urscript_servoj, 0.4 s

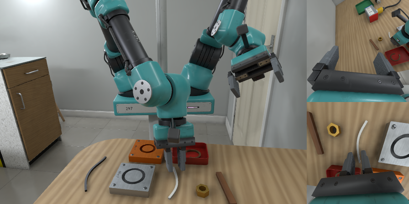R joints -16 55 93 131 -28 47, 637 27 827, 31 5 -95, 17 -99 0, 20. L joints -8 19 137 11 -38 120, 562 231 1015, 88 -16 -44, -39 -78 -49, 94. Camera 1085 0 1165, -94 -5 -35, -4 100 -4
servoj([-0.2857, 0.9529, 1.6163, 2.2841, -0.4863, 0.8120]) # right
rq_move(202) # right
servoj([-0.1376, 0.3354, 2.3837, 0.1929, -0.6669, 2.0905]) # left
rq_move(0) # left

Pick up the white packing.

servoj([-0.2811, 0.9719, 1.6113, 2.2630, -0.4757, 0.8315]) # right
